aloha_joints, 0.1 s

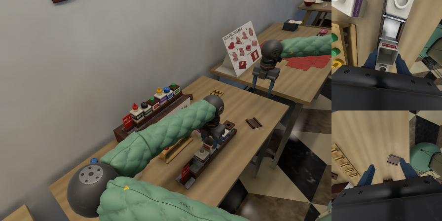R joints 106 68 -101 121 -83 90 -48, 644 -361 182, 0 0 -100, -98 -18 0, 70. L joints 98 37 -101 122 92 -82 4, 615 50 100, 0 1 -100, -99 -17 0, 48. Torso joints 536. Camera 216 522 807, 64 -42 -64, -60 -79 -9
[1.716, 0.643, -1.768, 2.130, 1.605, -1.426, 0.070, 0.43, 1.856, 1.187, -1.767, 2.107, -1.452, 1.571, -0.839, 0.64, 0.536]

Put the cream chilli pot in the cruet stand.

[1.710, 0.642, -1.777, 2.130, 1.594, -1.416, 0.072, 0.36, 1.854, 1.187, -1.769, 2.108, -1.455, 1.568, -0.839, 0.64, 0.538]
